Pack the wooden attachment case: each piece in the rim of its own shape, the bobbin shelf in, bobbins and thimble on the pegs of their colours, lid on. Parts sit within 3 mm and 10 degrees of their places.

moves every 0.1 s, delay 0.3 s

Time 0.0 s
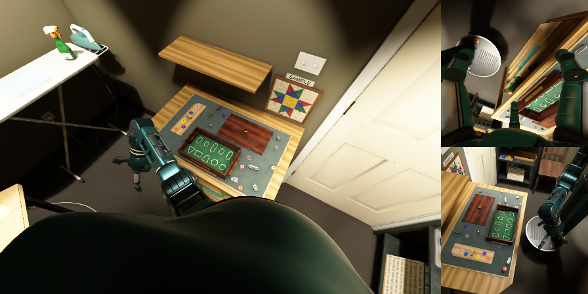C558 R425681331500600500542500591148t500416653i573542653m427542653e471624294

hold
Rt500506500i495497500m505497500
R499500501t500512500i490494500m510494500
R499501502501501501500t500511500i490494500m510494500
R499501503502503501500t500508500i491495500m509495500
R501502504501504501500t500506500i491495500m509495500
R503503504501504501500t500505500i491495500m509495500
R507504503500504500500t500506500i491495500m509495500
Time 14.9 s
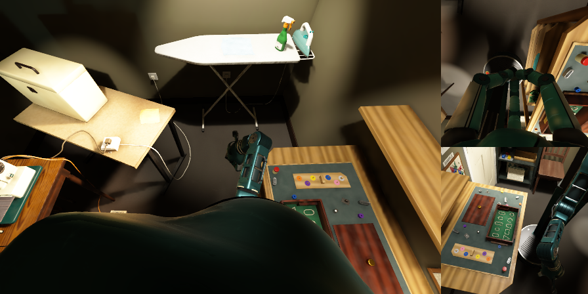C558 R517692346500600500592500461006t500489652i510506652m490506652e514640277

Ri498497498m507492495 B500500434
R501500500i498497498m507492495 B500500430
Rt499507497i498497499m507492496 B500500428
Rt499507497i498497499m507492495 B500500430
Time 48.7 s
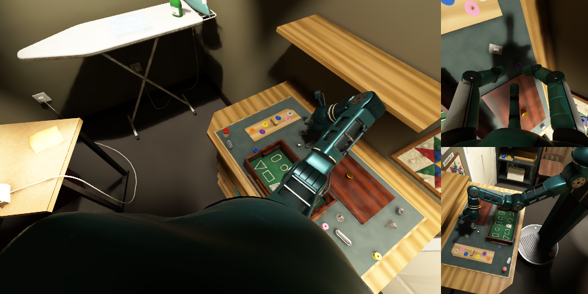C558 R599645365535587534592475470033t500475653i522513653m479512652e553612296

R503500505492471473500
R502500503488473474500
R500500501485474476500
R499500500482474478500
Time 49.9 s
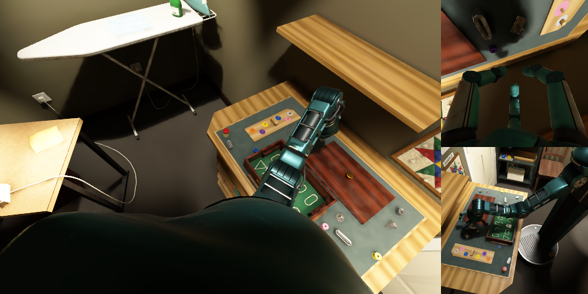C558 R601645368545572554493443582033t500475653i522513653m479512652e540618300

R489499486470467498500
R489499487470465502500
R489500488471464506500
R490500489474463508500
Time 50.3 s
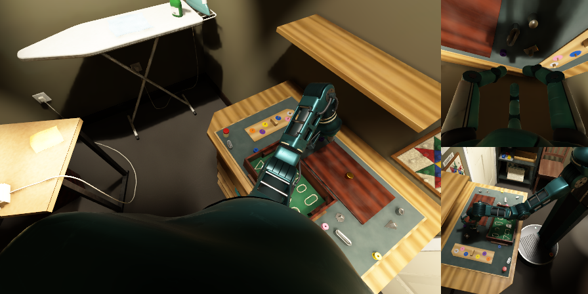C558 R597645362532586539449481584033t500475653i522513653m479512652e538617302

R492500490478463508500
R494501492484465507500
R496505495490469506500
R498517497495478503500
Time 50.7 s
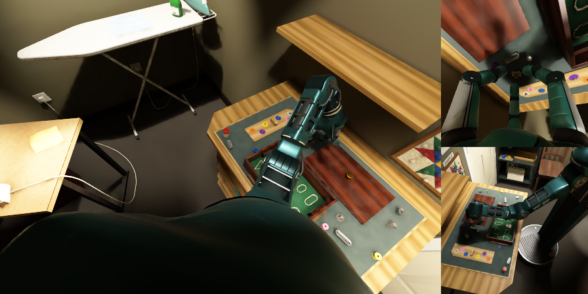C558 R591645356510599512412503547033t500475653i522513653m479512652e539613305

R500529499498488501500
R504534502500495501500
R509530505
R512521507
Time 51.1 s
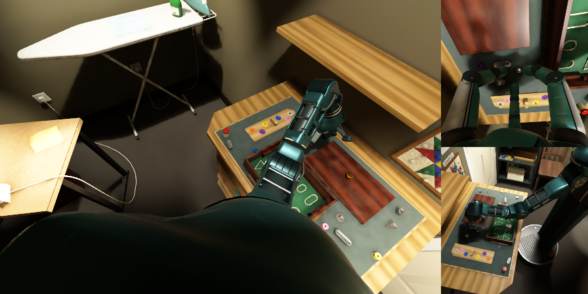C558 R590650354501600500400501509033t500475653i522513653m479512652e539614304

R513513508
R510506506
R505503504
R502501502
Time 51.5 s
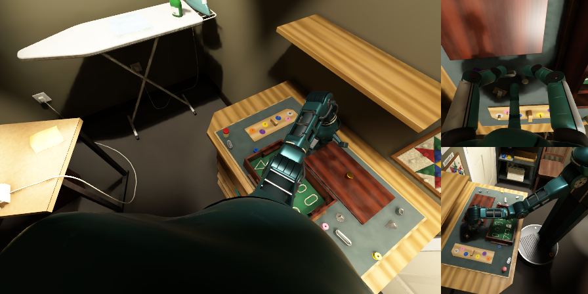C558 R594661357500600500400500507033t500475653i522513653m479512652e540615303

R501500500
hold
hold
hold
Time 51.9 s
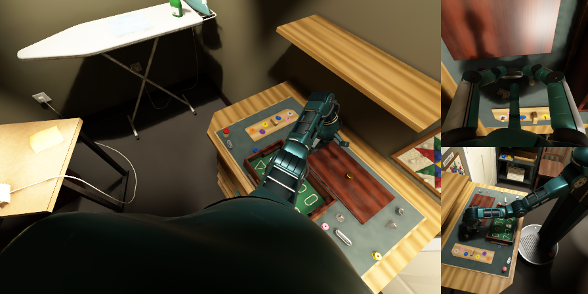C558 R596663358500600500400500507033t500475653i522513653m479512652e542612304

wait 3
R500502500
R500505501
R500507501
R500507500
R500506500499500499500
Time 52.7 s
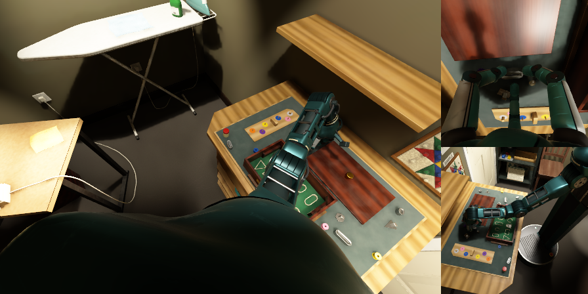C558 R596663358500600500400500507033t500475653i522513653m479512652e542612304

R500504500
R500501500500500500500
hold
hold
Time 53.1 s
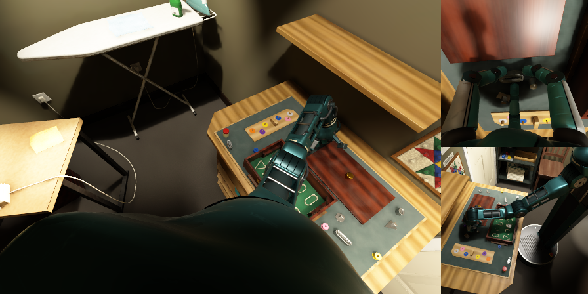C558 R596666358500600500400500507033t500475653i522513653m479512652e542612304

R500501500t500505500i494497500m503498501
hold
R500501501t500505500i494497499m504498500
Rt500505500i494497500m505497500
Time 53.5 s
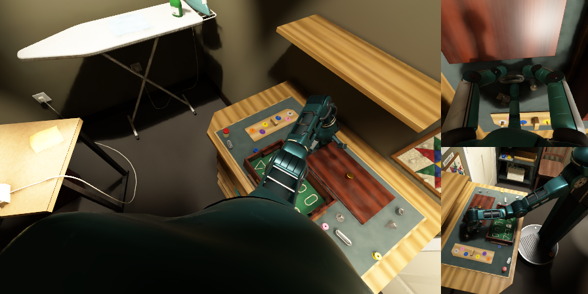C558 R596666358500600500400500507033t500475653i522513653m479512652e542612304

Rt500506500i499499500m501499500
Rt500503499i495497498m505497498
Rt500504497i491495495m510494495
R500501500t500504497i491495495m511494494
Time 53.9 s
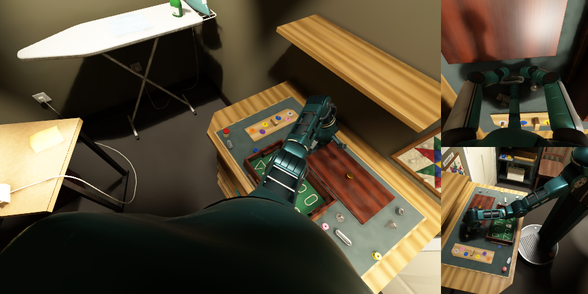C558 R596667358500600499400500507023t500481653i517510653m482511653e542612305

hold
R500499500i492496496m509495495
Ri493497496
R500498500i493497497
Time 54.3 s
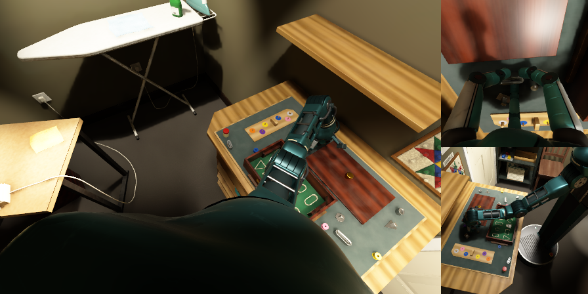C558 R596667358500600500400500507020t500483652i515509652m482510653e542612305

R500496500i493497497m510495496
R500495500i493497497
R500495500i492497497m510495496
R500496500i492498497
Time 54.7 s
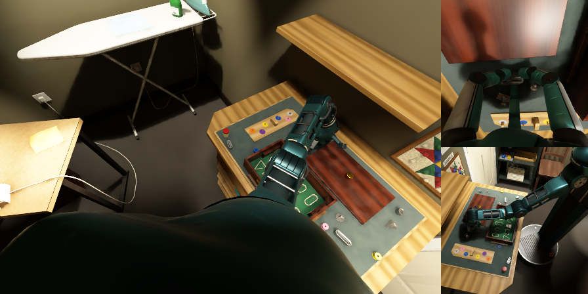C558 R596666358500600500400500507020t500484651i515508652m482511652e542612305

R500497500i492498497
Ri492498497
Ri492498497
Ri492498497
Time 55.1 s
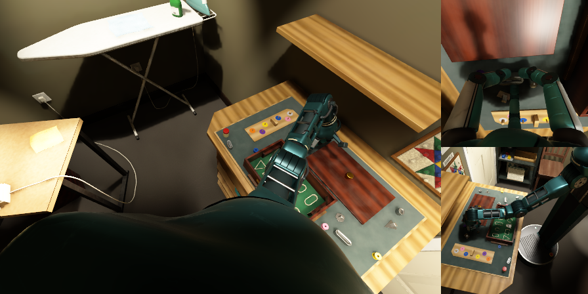C558 R596665358500600500400500507020t500484651i515508652m482511653e542612305

Ri492499497
R500498500i492499497
R499495500t500502499i492499497m511495496
R498490499i492499497m511495495
R495488497i492499497m511495495
R490488494i492499497m511495495
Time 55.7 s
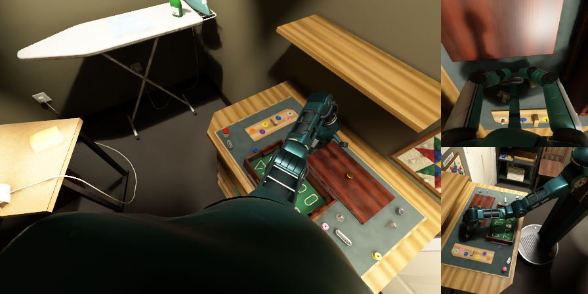C558 R596664358500600499400500507020t500484651i515508652m482511653e542612305

R486487490i492499497m511495495
R486479484i492499497m511495495
R487472476500499499500i492499497m511495495
R489474461i492500497m511495495
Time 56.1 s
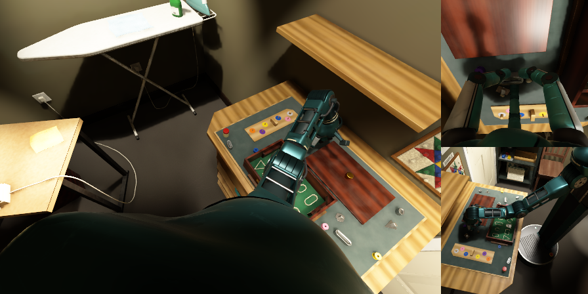C558 R594660357500600500400500507020t500484652i515509652m482510653e541614304

R491480448499499498500i492500497m511495495
R491489439498500498500i492500497m511495495
R491497436498501498500i492500497m511495495
R491500434499502498500i492500497m511495495
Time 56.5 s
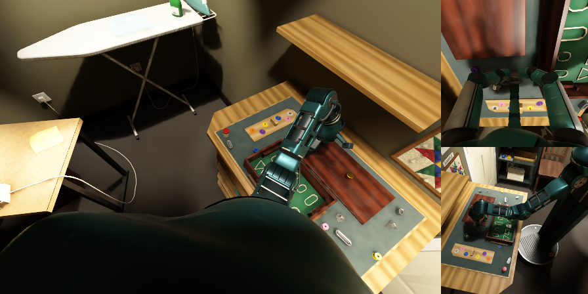C558 R588649346502600500400502506020t500484651i515509652m482510653e537621297

R491501436499502498500i492500497m511495495
R492504442499503498500i492500497m511495495
R493511451498504499500t499502499i492500497m511495495
R496525467498503499500i492500497m511495495
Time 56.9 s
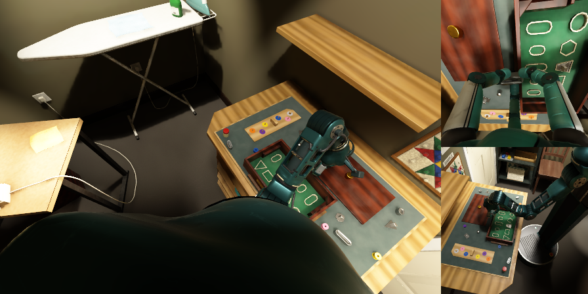C558 R585647319506600500400506507020t500484651i515509652m482510653e532633282

R498535483i492500497m511495495
R499531494i492500497m511495495
R500519498i492500497m511495495
R500509500i492500497m511495495
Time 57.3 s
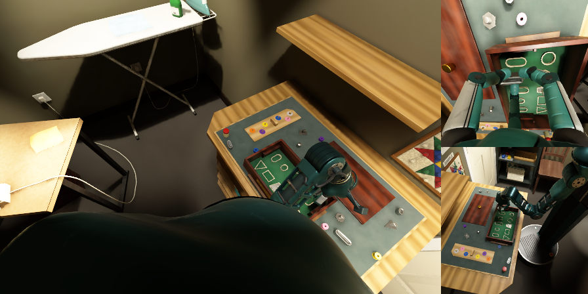C558 R582652299508600499401509511020t500484651i515509652m482510653e525641268

R500504500i492500497m511495495
Ri492500497m511495495
Ri492500497m511495495
Ri492500497m511495495
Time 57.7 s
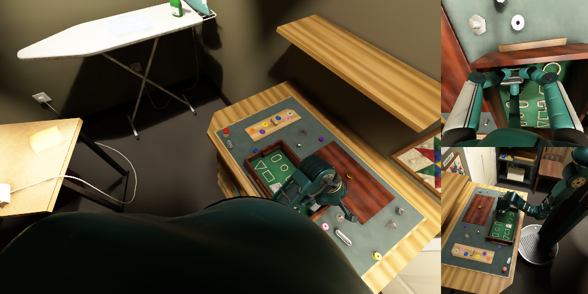C558 R582661297509600498401509511020t500483651i515509652m482510653e520643262

Ri492500497m511495495
Ri492500497m512495495
Ri492500497m512495495
Ri492500497m512495495
Rt499501500i492500497m512495495
Ri492500497m512495495
Ri492500496m512495494
Ri492500497m512495495
Rt499502499i492500497m512495494
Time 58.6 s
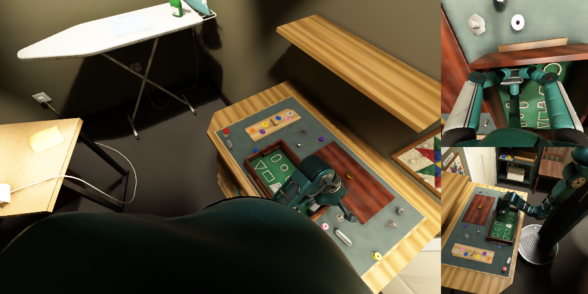C558 R582662297509600498401509511020t500483652i515509652m482510653e520643262

Ri492500498m511495495
Ri492500497m511495495
Ri492499497m511495495
R500500500501500500500t499502499i492499497m511495495
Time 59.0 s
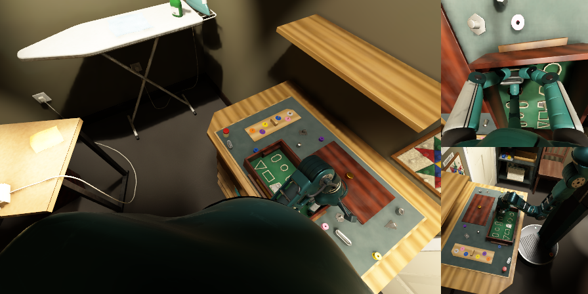C558 R582662297509600498401509511020t500483652i515509652m482510652e520643262

R499501500503500501500t499502499i492500497m511495495
R499503499504499501500t499502499i492500497m511495495
R500504499t499502499i492500497m511495495
R500505500501500500500t499502499i492500497m511495494
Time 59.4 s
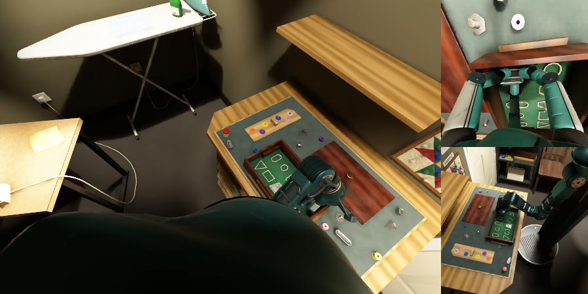C558 R582662297508600499401508511020t500483652i515509652m482510652e520643262

R500506500t499502499i492500497m511495494
R500505500t499502499i492500497m511495495
Rt499502499i492500497m511495495
Rt499502499i492500497m511495495
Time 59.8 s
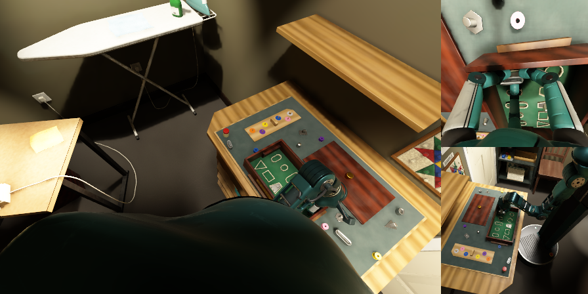C558 R581664297507600502401507511020t500483652i515509652m482510652e519643261

Rt499502499i492500498m512495495
Rt499502499i493500498m512495495
Rt499502499i493500498m512495495
Ri492500498m512495495
R500502500i494500498m509496496
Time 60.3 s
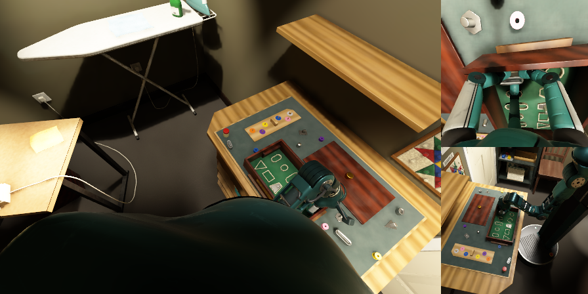C558 R581664297507600502401507511020t500483651i515508651m482510652e519644260

Rt500501500i498500500m503499499
Rt500499500i501500500m499500500
Rt500498500i501501500
R500501501t500498500i502501501m499501500
R500496500t500497500i503502500m499501499
R500488500t500496500i505503500m498501499
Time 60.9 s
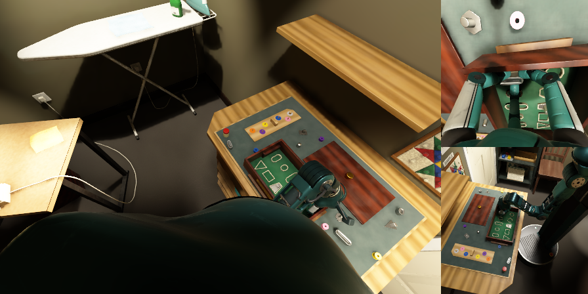C558 R582664297508600502401507511021t500483652i515508651m481511653e519644260

R502473500501501500500i503502500
R505462499501503500500t500497501i503502501m500500501
R516465495502510500500t500497501
R529476491504518501500i502501501
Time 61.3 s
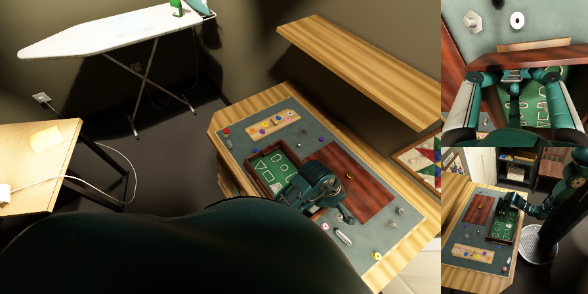C558 R581662297507600502401507511026t500480651i517510651m479512652e519643261

R542487487507525502500
R552495483508531502500
R557499482508533502500
R558500482509532502500
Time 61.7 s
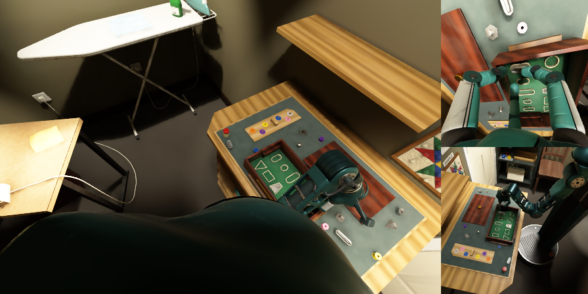C558 R588649295508600505404506526031t500476652i520512652m479512653e530639268

R558500482509531503500
R558500482509531504500
R558500482509530504500
R556501483509528504500
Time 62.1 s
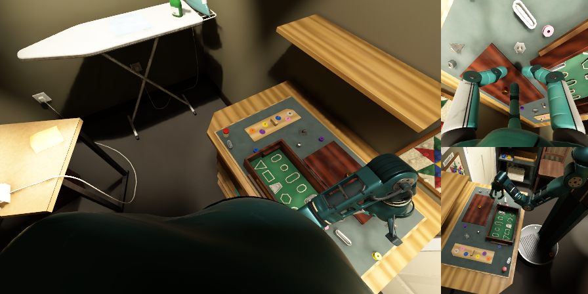C558 R612647288508599514426497567032t500476652i521512652m479512653e548631269

R549505486507524504500
R539510489506519504500
R523522494504511502500
R511532498502505500500
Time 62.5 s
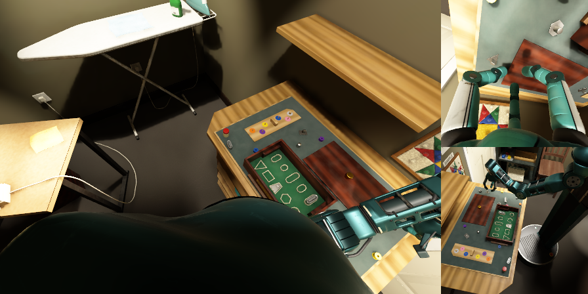C558 R637648281509597524462481591032t500476652i521512652m479512653e567616266

R503529500
R500518501500501499500
R499509501
hold
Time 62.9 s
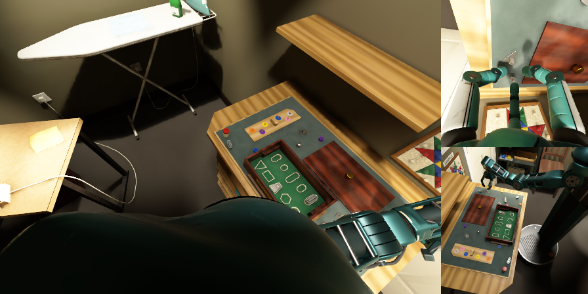C558 R648656277509596528481474595032t500476652i521512652m479512653e575605264

hold
hold
hold
R501503501t500505500i496498500m505497499
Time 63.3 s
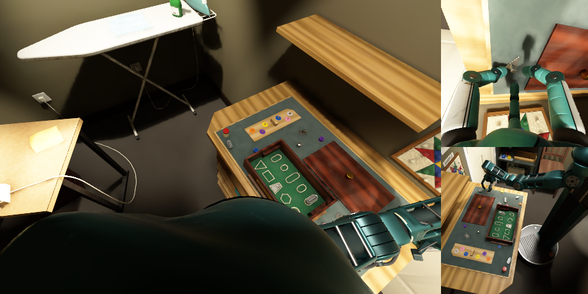C558 R648661278510596528482474595032t500476652i521512652m479512653e575606264

R501506502500501500500
R501509502t500505500i496498500m505497500
R500510501t500501499i498499499m502499499
R500508500t500505498i494496497m506497497
R500506500t500501500i499499500m501499500
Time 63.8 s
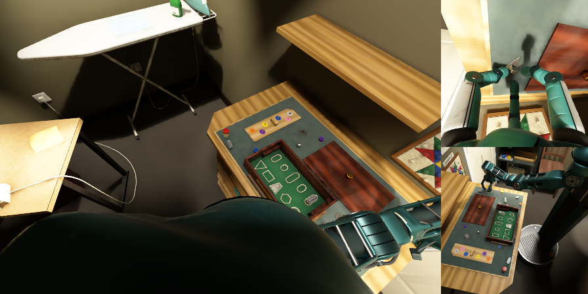C558 R649662278510596528482474595025t500480652i518511652m482510652e575606264

Rt500503500i496498499m504498499
Rt500504499i495497498m506497498
Rt500499501i501500501m498501501
hold
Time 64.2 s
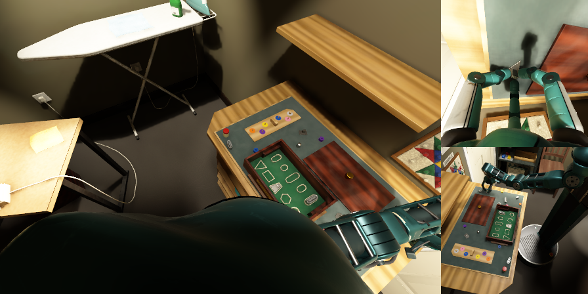C558 R649666278511596528483474595015t500484651i514508651m487508651e575606264

Rt500498500i502501501m498501501
Rt500504498i496498498m505497498
R500501500t500507497i493496496m508495496
Rt500503501i498499501m502499501
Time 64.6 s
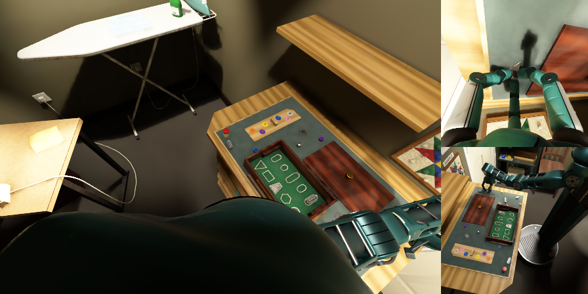C558 R649666278511596528483475595015t500484652i514508652m487508652e575606264

R500499500t500497501i502501501m498501501
Rt500500499i497498499m503499499
R500499500t500503498i494497497m506497497
R500497500i494497497m506497497
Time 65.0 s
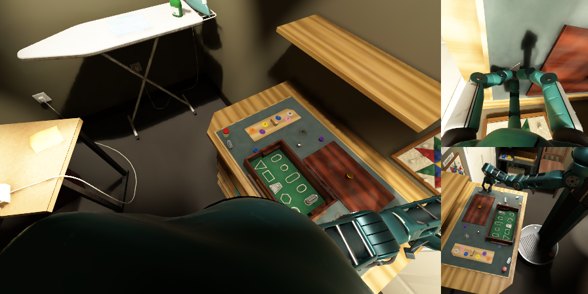C558 R649666278511596528483475595009t500487651i512507651m489506651e575606264

R500495500t500503499
R499495500i495497497m505497497
R500497500
R500498500
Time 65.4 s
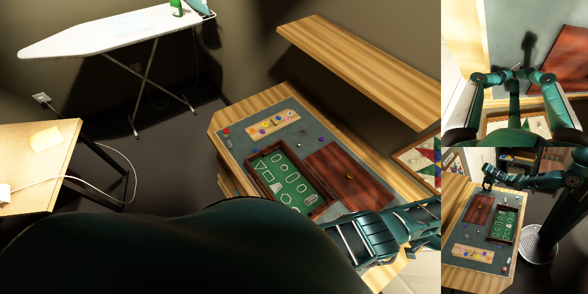C558 R649666278511596528483475595008t500487650i511506651m490506651e575606264

hold
R500500500
hold
R500499500
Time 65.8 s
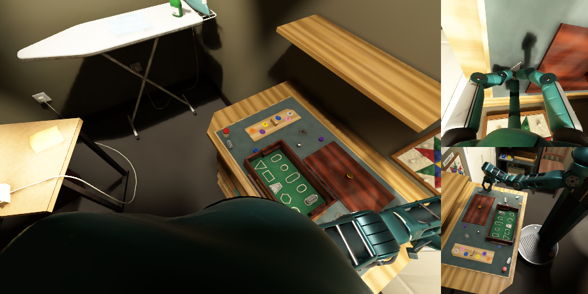C558 R649664278511596528483475595008t500487650i511506651m490506651e575606264

R497495502499499500500
R493489504498497499500
R484477509495493497500
R475467514493489495500
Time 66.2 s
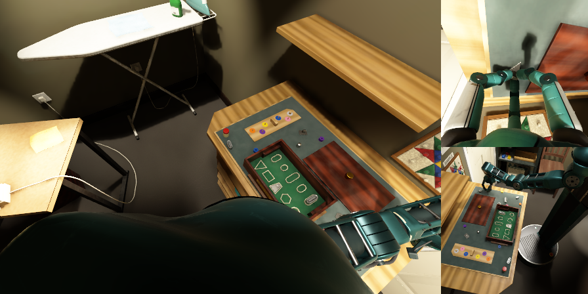C558 R649664278511596528483475595008t500487650i511506651m490506651e575606264

R464465520490484493500
R455469524488480492500m505498498
R456480524488480493500m505498498
R463492520489483495500
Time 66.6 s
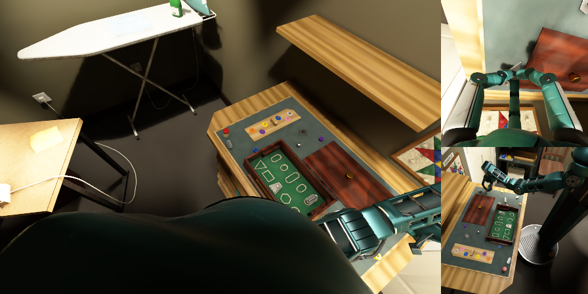C558 R642655282513597522472482594008t500487650i511506651m490506651e569613267

R476498513492488498500
R488500507496493499500
R496500503
hold
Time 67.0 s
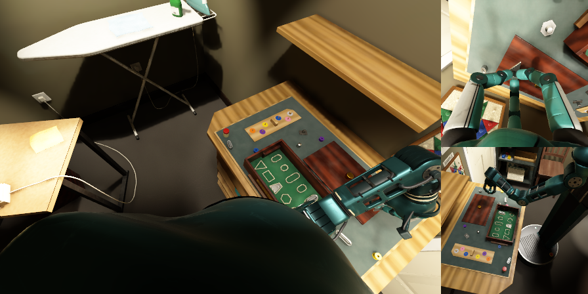C558 R625646290519598510447502585008t500487650i511506651m490506651e555624273

R500500500
Rm505498497
hold
hold
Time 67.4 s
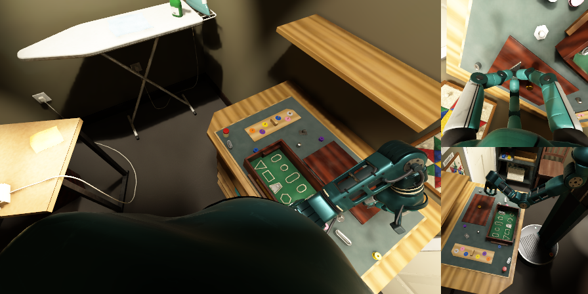C558 R622646292520598508442505581008t500487650i511506651m490506651e552626275

Rm505498498
Rm505498498e498497499
Rm505498498e496494499
R500501500m505498498e496493498
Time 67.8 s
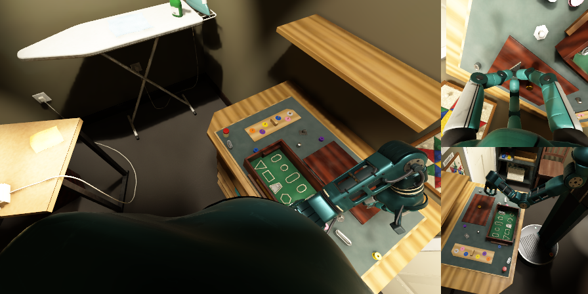C558 R622646292520598508442505581008t500487650i511506651m490506651e552626275

Rm505498497e496493498
Rm505498497e495492498
Rm505498498e495490497
Rm505498498e494489497
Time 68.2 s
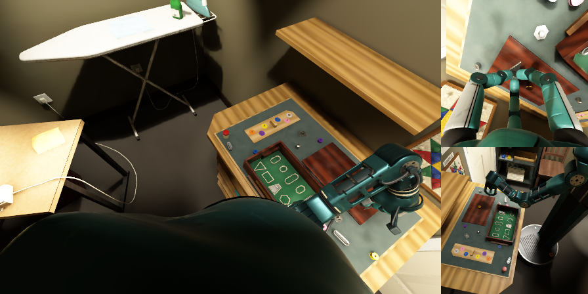C558 R622649292520598508442505581008t500487650i511506651m490506651e551628274

Rm505498498e494488497
Rm505498498e494487497
Rm505498498e494485497
Rm505498498e494484497
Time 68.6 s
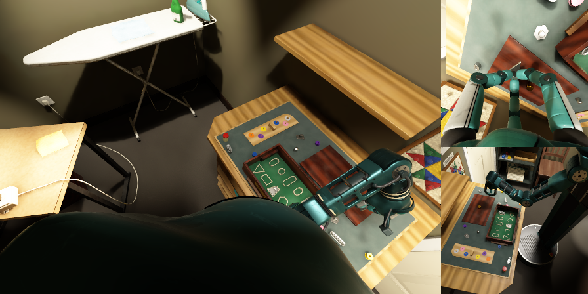C558 R622656292520598508442505581008t500487650i511506651m490506651e549630273

Ri495498498m505498497e494484497
R499501500i495498498m505498497e494484497
Ri495498497m505498497e495483498
Ri494498497m505499498e496482498
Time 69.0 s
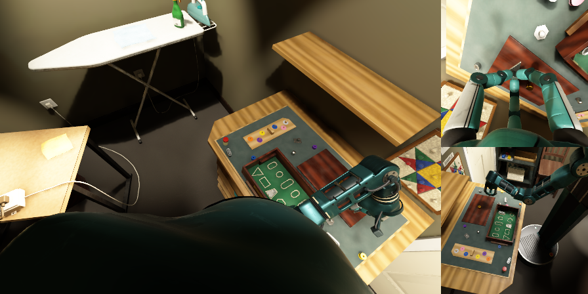C558 R622664292519598508442505581008t500487650i511506651m490506651e547632271

Ri494498497m505499498e496482498
Ri495498498m505499498e496482498
R500499500i495498498m505499498e497481499
Ri494498498m505499498e498480499
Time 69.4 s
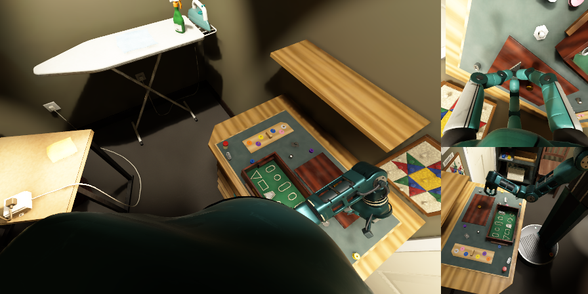C558 R622674292519598508442505581008t500487650i511506651m490506651e545634270

Ri494498497m505499498e498480499
Ri494498497m505499498e498480499
Ri494498497m506499497e499480500
Rt500503499i495498497m506499497e500480500
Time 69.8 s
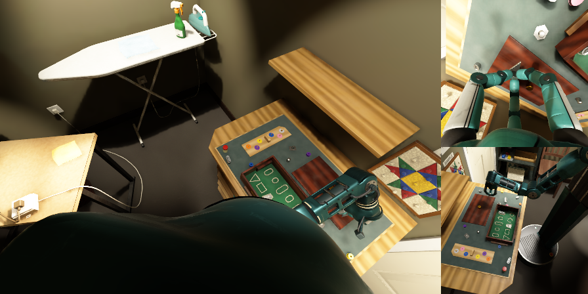C558 R622683292519598508442505581008t500487650i511506651m490506651e543634270

Rm506499498e500480500
Ri494498497m505499498e501481501
R500499500i494498498m505499498e501484501
Ri494498498m506499498e501488501
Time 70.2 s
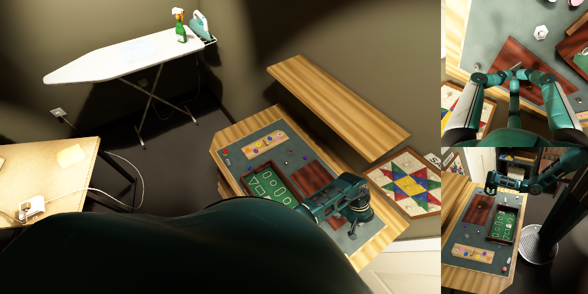C558 R622692292519598508442505581008t500488650i511506651m490506651e543635269

Ri494498498m506499498e501490501
Ri494498497m506499497
Ri494498497m506499497e500494501
Ri494498497m506499497
